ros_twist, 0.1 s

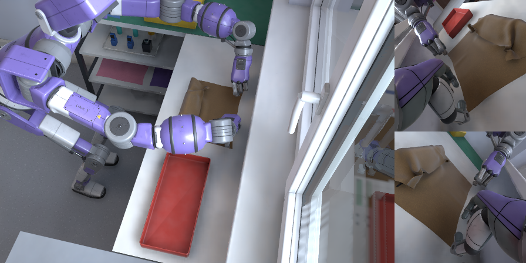R 701 -96 785, 20 3 -98, -2 100 3, 19, tips 16 23 107, 17 71 107, 7 43 74, -10 41 66. L 697 118 786, 20 -3 -98, 1 100 -3, 18, tips 17 -24 107, 17 -71 107, 6 -43 74, -10 -40 66. Camera 757 -858 1970, -12 53 -84, 97 23 1

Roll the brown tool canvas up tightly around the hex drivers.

right_twist: {linear: {x: 0.004, y: -0.010, z: -0.083}, angular: {x: 0.04, y: 0.01, z: -0.18}}
right_gripper: {position: 0.019}
right_thumb: {thumb_x: 0.000, thumb_y: 0.000, thumb_z: 0.000}
right_index: {index_x: 0.000, index_y: 0.000, index_z: 0.000}
right_middle: {middle_x: 0.000, middle_y: 0.000, middle_z: 0.000}
right_ring: {ring_x: 0.000, ring_y: 0.000, ring_z: 0.000}
left_twist: {linear: {x: 0.008, y: -0.001, z: -0.082}, angular: {x: 0.00, y: 0.00, z: 0.00}}
left_gripper: {position: 0.019}
left_thumb: {thumb_x: 0.000, thumb_y: 0.000, thumb_z: 0.000}
left_index: {index_x: 0.000, index_y: 0.000, index_z: 0.000}
left_middle: {middle_x: 0.000, middle_y: 0.000, middle_z: 0.000}
left_ring: {ring_x: 0.000, ring_y: 0.000, ring_z: 0.000}
